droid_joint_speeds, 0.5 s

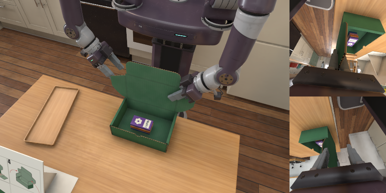R joints 22 15 61 99 62 42 -173, 297 -142 170, -1 65 -76, -100 -2 0, 58. L joints 13 22 53 100 72 42 -173, 336 108 168, 1 -65 -76, 100 1 1, 7. Torso joints 865. Base. Camera 813 163 741, -59 -21 -78, -35 94 1

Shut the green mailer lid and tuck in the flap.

[-0.25, 0.04, -0.02, -0.23, 0.04, 0.07, 0.29, 0.38, 0.01, 0.02, -0.07, 0.07, 0.01, 0.00, -0.02, 1.00, -0.008, 0.000, 0.000, 0.000]
